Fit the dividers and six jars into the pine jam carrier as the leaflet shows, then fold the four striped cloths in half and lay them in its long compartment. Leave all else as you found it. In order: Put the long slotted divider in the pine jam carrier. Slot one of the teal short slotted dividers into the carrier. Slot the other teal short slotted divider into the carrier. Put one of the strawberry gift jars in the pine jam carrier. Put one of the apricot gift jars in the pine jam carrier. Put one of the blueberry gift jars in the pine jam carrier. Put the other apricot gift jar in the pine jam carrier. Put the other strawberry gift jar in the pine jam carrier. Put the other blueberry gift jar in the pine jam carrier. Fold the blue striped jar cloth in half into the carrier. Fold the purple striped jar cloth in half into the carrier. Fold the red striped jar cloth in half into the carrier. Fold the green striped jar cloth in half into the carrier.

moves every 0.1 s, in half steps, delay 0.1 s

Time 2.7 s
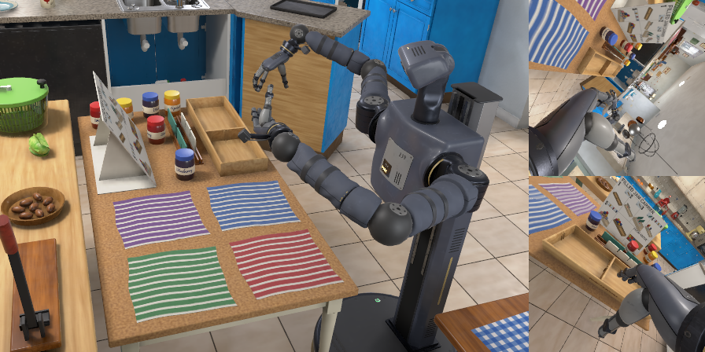C531 R519707753500600500407500463096t515488623i521606624m504606625r487607622l472604602e611682740 L506653599487440579527421445096t515512623i521394624m504394625r487393622l472396602e580679497

L440492401567470428500e532524469
L442516394566470426500e533524471
Re500498500 L445540392565472422500e532526472
L452562393563474420500e531528475
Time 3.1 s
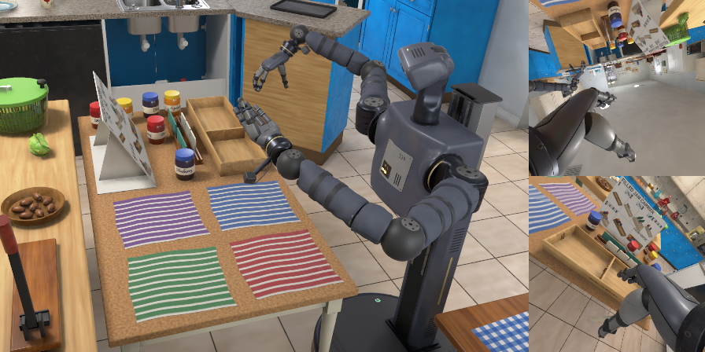C531 R519707753500600500407500463096t515488623i521606624m504606625r487607622l472604602e610683740 L492650576437432537507448415096t515512623i521394624m504394625r487393622l472396602e587684490

L464578401560474420500
L477600411558476420500e533522477
L494608423555478420500e534522478
L510616430553478418500e538518477
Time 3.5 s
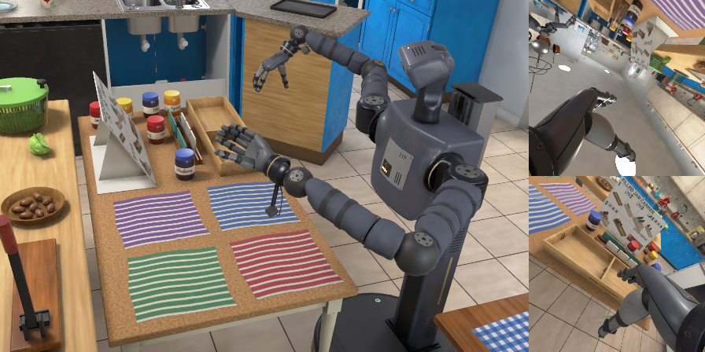C531 R519707753500600500407500463096t515488623i521606624m504606625r487607622l472604602e611682740 L482669553404474498505488401096t515512623i521394624m504394625r487393622l472396602e594689485

L526608427550476421500e541514477
L543594406543472425500e550512475
L558572390534468430500e558502473
L571554387528468435500e564496473
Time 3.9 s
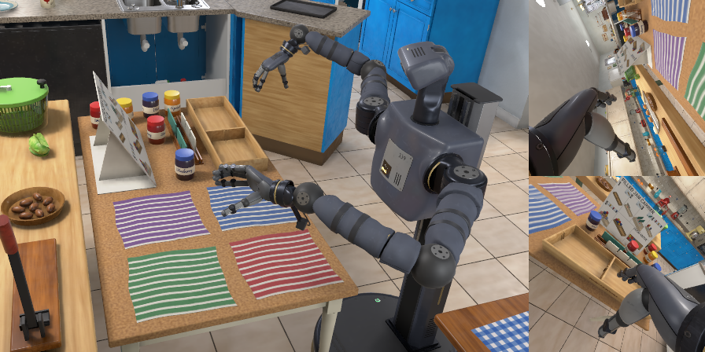C531 R519707753500600500407500463096t515488623i521606624m504606625r487607622l472604602e611682740 L487694535408535481525516405096t515512623i521394624m504394625r487393622l472396602e603692479

L582542396525472441500e562500477
L591532409523476445500e567498479
L598526424522480449500e561498484
L600516438520484453500e560500487
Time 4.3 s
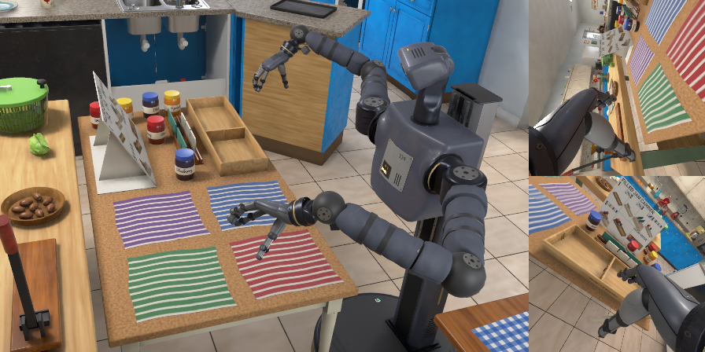C531 R519707753500600500407500463096t515488623i521606624m504606625r487607622l472604602e611683740 L505706513438575476552517416096t515512623i521394624m504394625r487393622l472396602e617692474

L599510453518488457500
L597504462519492462500
L593500469516494464500
L588496476515496468500e540496497
